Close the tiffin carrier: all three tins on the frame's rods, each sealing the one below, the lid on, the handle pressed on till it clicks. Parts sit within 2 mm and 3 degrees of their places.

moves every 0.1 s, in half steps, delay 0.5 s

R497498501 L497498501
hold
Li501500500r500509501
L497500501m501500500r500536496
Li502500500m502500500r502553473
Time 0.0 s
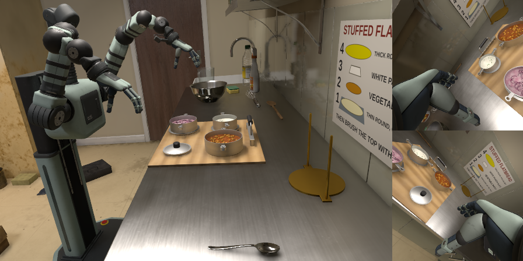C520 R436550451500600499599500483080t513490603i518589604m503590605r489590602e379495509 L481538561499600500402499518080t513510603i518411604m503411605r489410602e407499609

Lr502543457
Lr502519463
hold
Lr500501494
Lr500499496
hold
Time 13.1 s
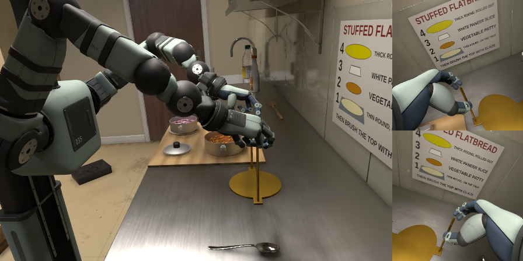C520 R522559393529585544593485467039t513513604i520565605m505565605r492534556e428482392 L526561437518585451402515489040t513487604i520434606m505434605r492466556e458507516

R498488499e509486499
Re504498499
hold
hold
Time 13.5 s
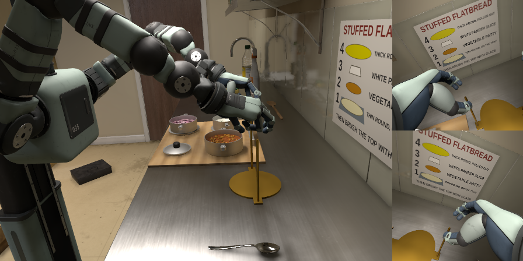C520 R522550393529585544593485467039t513513604i520565605m505565605r492534556e429474392 L526552437518585451402515489040t513487604i520434606m505434605r492466556e458498516

hold
R493502521497498501500t500502500i500498500m500498500 L492502520502502501500t500498500i500503499m500502500
R488510544497494503500t500505500 L489510543503504503500t500495500
R484516572496492507500t501521496i499490499m500490498r500500498e497502529 L484518570505506506500t501479496i499511498m500510498r500500498
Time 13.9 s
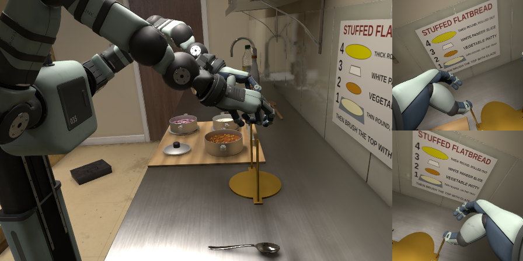C520 R522548393529585544593485467039t513513604i520565605m505565605r492534556e429472392 L526550437518585451402515489040t513487604i520434606m505434605r492466556e459496516

R480520590494492506500t500501500i500499500m500499500r500500499e497500516 L481522588506508506500t500499500i500501500m500502500r500500499
R480524598493490508500r500500501e498502512 L478524596506510506500i500498501r500500501
R478524598495488509500r500500501e505504510 L476524595506510508500r500500501
R478524598495488509500e511508504 L477524593508510509500
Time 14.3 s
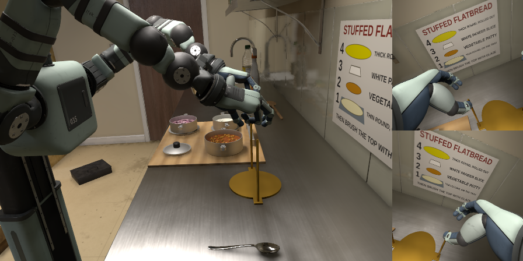C520 R521549397527586543594486469036t513515604i520564605m505564605r492534556e429472395 L525551441517586452401514490036t513485604i520437605m505436605r492466556e457496520

R478524598495490509500e516512503 L477524593508510509500
R478524596495490509500e520518510 L477526593508510509500
R478526596494490506500e526522510 L477528593508510507500
R478534590494490506500e534530513 L479536586508510507500
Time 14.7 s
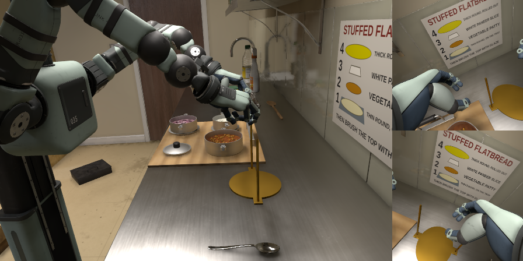C520 R517555417519589541597491477032t513518604i520562605m505562605r492534556e428471399 L521556460510589455400510497032t513482604i520438605m505438605r492466556e450501536

R482544578496490507500e539538514 L483548574506508506500
R487560555498492506500e544544514 L488560553505506504500
R492568533499496504500e548548507 L492568531503504503500
R496560513e539544502 L496558511
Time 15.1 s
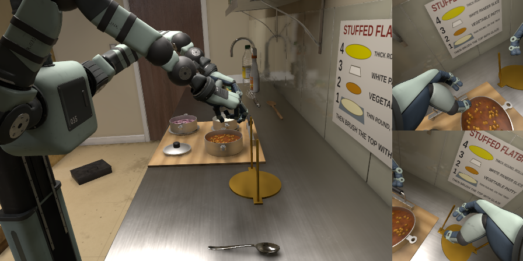C520 R513560438510592539599496484033t513516604i520563605m505563605r492534556e431474400 L516562481502591459400504505033t513484604i520437605m505438605r492466556e441507549

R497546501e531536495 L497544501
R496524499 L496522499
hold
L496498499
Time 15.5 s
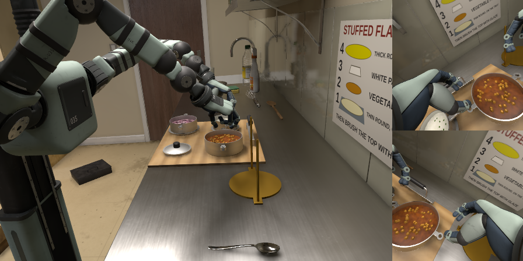C520 R510572451504593537599500490034t513516604i520563605m505563605r492534556e440482402 L513574493497593462400501510033t513484604i520437605m505438605r492466556e436514555

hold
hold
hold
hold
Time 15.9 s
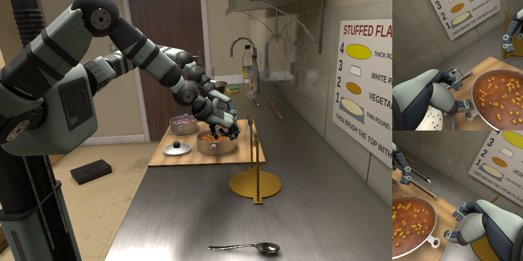C520 R510579451504593537599500490034t513516604i520563605m505563605r492534556e444487402 L513581494496593463401500510033t513484604i520437605m505438605r492466556e436516555

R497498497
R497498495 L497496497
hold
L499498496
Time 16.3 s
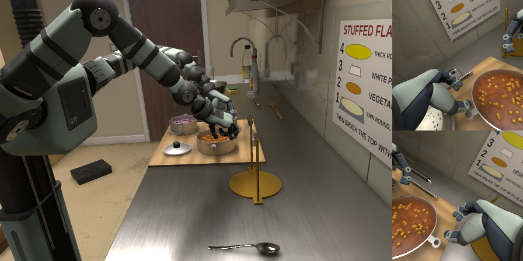C520 R510579451504593537599500490034t513516604i520563605m505563605r492534556e444487402 L513581494496593462400500510033t513484604i520437605m505438605r492466556e436516555

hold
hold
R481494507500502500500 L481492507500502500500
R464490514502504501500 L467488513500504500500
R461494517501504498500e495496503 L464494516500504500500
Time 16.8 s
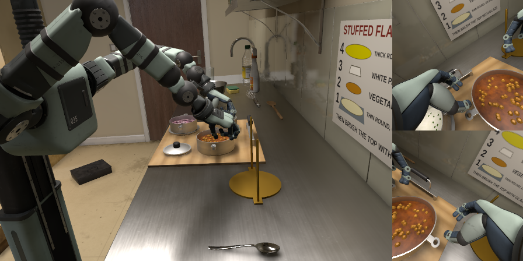C520 R510579451504593537599500490034t513516604i520563605m505563605r492534556e444487401 L513581494496593462400500510033t513484604i520437605m505438605r492466556e437516555

R469504513501502498500e508508494 L471504512500504500500
R484508505e511510493 L484506503
hold
hold
